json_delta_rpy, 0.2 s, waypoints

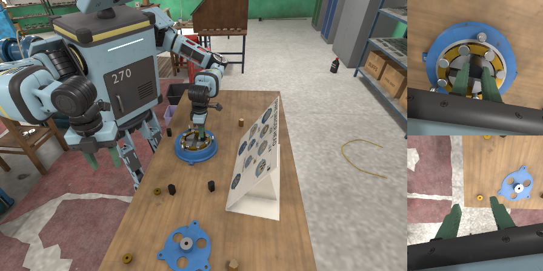R 460 -376 315, 0 0 -100, 70 71 0, 51. L 395 94 94, 0 0 -100, 50 -87 0, 21. Base. Camera 971 -531 745, -53 58 -62, 77 63 -6

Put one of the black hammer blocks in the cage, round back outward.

{"right": {"position": {"x": 0.0, "y": -0.1, "z": -0.3}}, "left": {"position": {"x": 0.1, "y": 1.4, "z": -5.0}, "grip": 0.00}, "base": {"forward": 0.0, "left": -0.2, "turn_left": 0.0}}
